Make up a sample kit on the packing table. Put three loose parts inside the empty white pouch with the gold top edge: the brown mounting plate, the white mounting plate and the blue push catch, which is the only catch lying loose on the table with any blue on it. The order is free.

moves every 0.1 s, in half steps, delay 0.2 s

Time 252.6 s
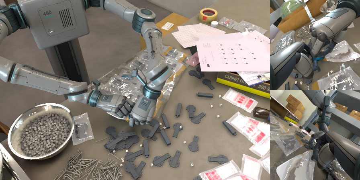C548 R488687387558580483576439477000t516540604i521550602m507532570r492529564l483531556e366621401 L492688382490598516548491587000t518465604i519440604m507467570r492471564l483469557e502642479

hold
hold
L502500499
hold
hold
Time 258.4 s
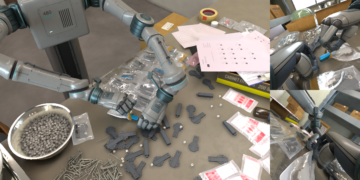C548 R488686390557580483577440477000t516540604i521550602m507532570r492529564l483531556e367619401 L496691381461592509542510590000t517462604i519446603m506464587r491469579l482468570e500648479

L491502504t500497500
L490500507
L487500506t500501499i500502499
L489500505t501500498i501503498m500501498r500501497l500500498
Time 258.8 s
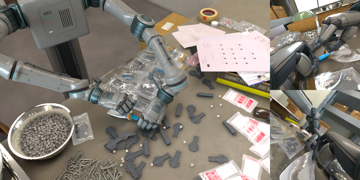C548 R488686390557580483577440477000t516540604i521550602m507532570r492529564l483531556e367619401 L495692381457590507540512591000t517459605i520446603m506464587r491469579l482468570e501650480

L490500507m500502496r500501496l501501497
L488500508t501495497i501505497m500502496r500501496l501501496
L490500507t501492495i501507495m500502496r500501496l501501496
L491500504m500502496r500501496l501501496
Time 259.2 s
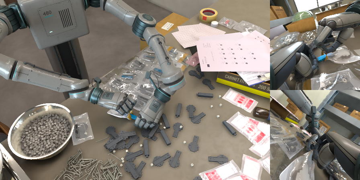C548 R488686390557580483577440477000t516540604i521550602m507532570r492529564l483531556e367619401 L493692383457590507540512591000t518460604i520448602m506465585r492469577l482468568e503651483

Lm500501496r500501496l501500496
Lm500501496r500501496l501500496
Lt501493496m501501496r500501496l501500496
Lm501501496r500501496l501500496
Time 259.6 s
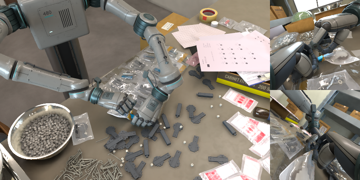C548 R488686390557580483577440477000t516540604i521550602m507532570r492529564l483531556e367619401 L491692384457590507540512591000t517459603i521449601m506467580r492470572l483469563e504651485

Lm500501496r500501496
L496500502m500501496r500500496l500500498
L493500503m500500497r500500496
L492500506t501498499i500501499m500500496r500500496l500500497
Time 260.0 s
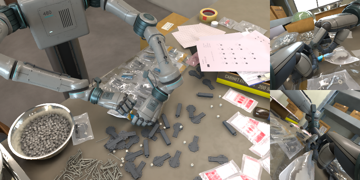C548 R488686390557580483577440477000t516540604i521550602m507532570r492529564l483531556e367619401 L491692384457590507540512591000t517459603i521449601m507468575r492472568l484469558e504651485

L492500506t501500500i499499500m500499499r500499498l500500501
L491500504t500500499i500499500m500499502r500499500l500500504
L493500503t500500499m500499505r500499503l500500506
L495500502t500498499i500502499m500499505r499499503l500500506
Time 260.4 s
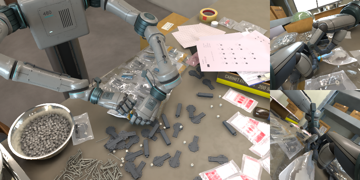C548 R488686390557580483577440477000t516540604i521550602m507532570r492529564l483531556e367619401 L489692385457590507540512591000t518459603i521448601m507468571r492472565l483469556e505651487

Lt501494497i501505497m500499503r499500501l501500503
Lt501492496i501506496m500500499r500500497l501500500
Lm500500496l501500498
Li499505497m500501496r500500496l501500497
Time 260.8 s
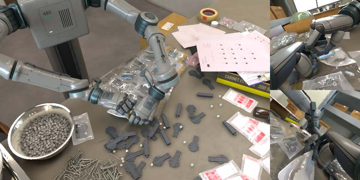C548 R488686390557580483577440477000t516540604i521550602m507532570r492529564l483531556e367619401 L488692385457590507540512591000t517459603i521448601m507467576r492470569l483469561e505651487

Lm500500496r500500496
L504498498i501505497l500500499
L520492491t501498498i500500499m500500502r500500501l500500502
L538480487498494496500t500506502i498491502m499498510r499499507l500499508
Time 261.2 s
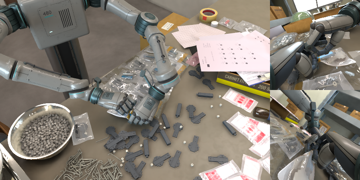C548 R488686390557580483577440477000t516540604i521550602m507532570r492529564l483531556e367619401 L488692385457590507540512591000t517458603i521449601m507468572r492471566l483469558e505652487

L544462509496482486500t500512502i498485504m499497511r499499506l500500509e527484534
L541446536494472478500m500497509r500500507l499499510e550480585
L531436558492466473500t500508502i498492502m500498507r500500505e554468609
L525434568491462471500t500503499m500499505r500499504l500498505e546460615
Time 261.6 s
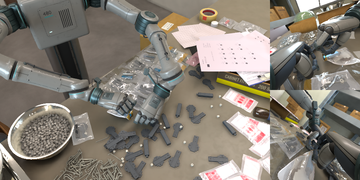C548 R488686390557580483577440477000t516540604i521550602m507532570r492529564l483531556e367619401 L495688385461592504535512593000t517463604i520441603m506466579r492470571l483469563e507649489

L517442561492470477500
L511454548494478483500t500500499r499499502
L507474525498488490500
L502492510
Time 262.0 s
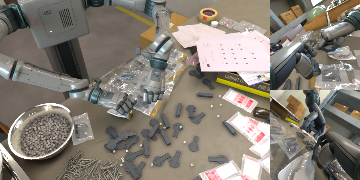C548 R488686390557580483577440477000t516540604i521550602m507532570r492529564l483531556e367619401 L502675397480597489512513598007t517471604i518434605m506464586r492469577l482468570e517641512

hold
hold
hold
R494492501498502496500
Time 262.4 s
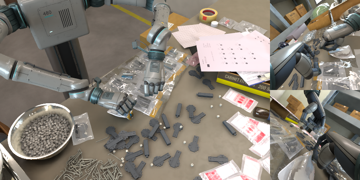C548 R488686390557580483577440477000t516540604i521550602m507532570r492529564l483531556e367619401 L503671401485598487508514599007t517471604i518433605m506464587r491469578l481468570e518639517

R488482503498504495500
R482474504497506493500
R478470506497508493500
R476470509496510491500e473490499
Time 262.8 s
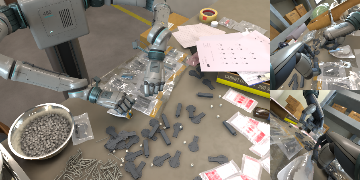C548 R487684390559579481575438476000t516540604i521550602m507532570r492529564l483531556e366618401 L503671401485598488508514599007t517471604i518433605m506464587r491469578l481468570e518639517

R475472512496510491500
R475472512498510490500
R477470513498510492500
R475472513497510493500 Lt500499500
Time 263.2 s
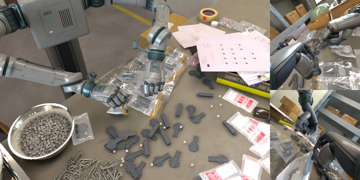C548 R482677392563574474568432473000t516540604i521550602m507532570r492529564l483531556e359615401 L502671401485598488508514599007t517471604i518433605m506464587r491469578l481468570e518639517

R476474515497510493500
R477474517497512493500
R477474517497512493500
R482478517498510495500
